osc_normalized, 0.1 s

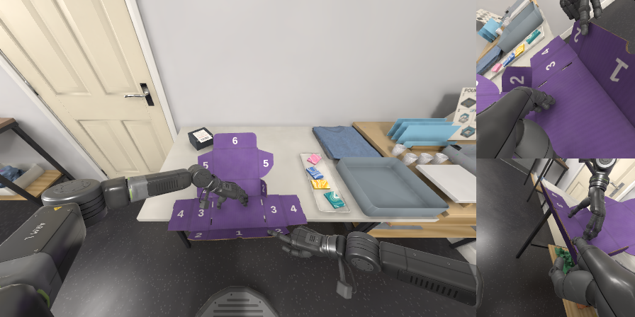R 277 -189 787, 6 17 -98, 53 83 17, 0, tips 32 78 95, 17 144 94, 5 40 64, -10 38 59, -22 37 54. L 452 26 796, 1 -2 -100, -11 99 -3, 96, tips 17 9 123, 21 -106 124, 5 -105 126, -13 -107 122, -28 -105 102. Base. Head 0 41. Camera 88 -1 1408, 73 0 -68, 0 -100 0

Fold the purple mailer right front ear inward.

[0.020, -0.098, 0.013, -0.037, 0.004, 0.066, 0.99, 0.000, 0.000, 0.000, 0.019, -0.012, 0.019, 0.000, 0.000, 0.000, 0.000, 0.000, 0.000, 0.000, 0.000, 0.000, 0.000, 0.000, 0.000, 0.000, 0.000, 0.000, -1.00, -0.008, 0.000, 0.004, 0.000, 0.000, 0.000, -0.004, -0.007, -0.006, 0.000, 0.000, 0.000, 0.000, 0.000, 0.000, 0.000, 0.000, 0.000, 0.000, 0.000]
